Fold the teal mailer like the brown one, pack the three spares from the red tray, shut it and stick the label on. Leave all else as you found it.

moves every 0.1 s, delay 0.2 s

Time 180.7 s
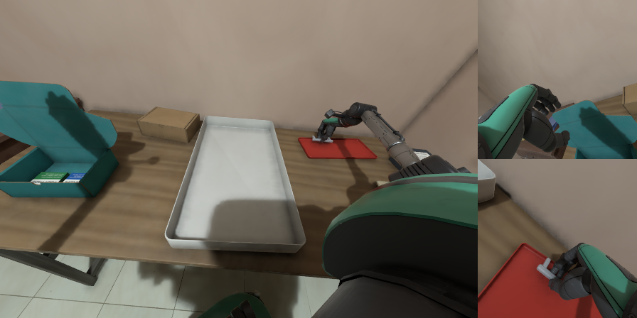C542 R609603409500600500495500600007t516537624i522559626m505558625r487556622l472556609e601556302 L387527327475581553533559426045t515483624i521423625m504423625r487422621l472421609e398569232 E469535

R500466499
hold
hold
hold
hold
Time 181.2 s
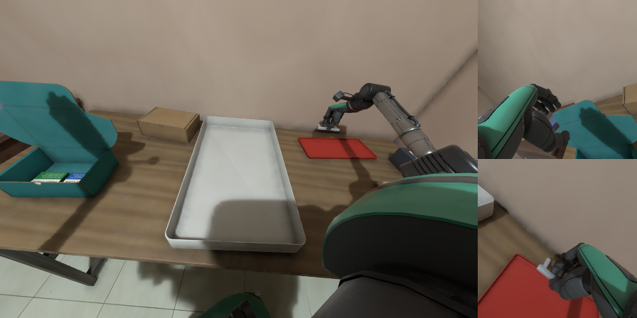C542 R609588409500600500495500600007t516537624i522559626m505558625r487556622l472556609e603550302 L387527327475581553534559426045t515483624i521423625m504423625r487422621l472421609e398569232 E469535

hold
Rt499516494m500497499r501497499 B501504498
B503510494
B505519490
B508527486
B510534482
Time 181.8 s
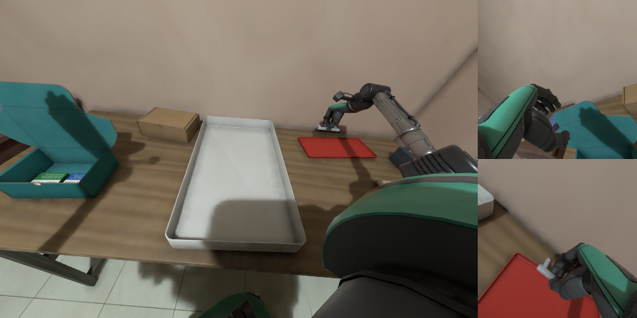C542 R609589409500600499495501600007t516537624i522559626m504559625r488556622l472556609e601550301 L387526327474581553533559426045t515483624i521423625m504423625r487422621l472421609e396569232 E469536

B513541478
B514547475
B516553471
B518557468
B520562466
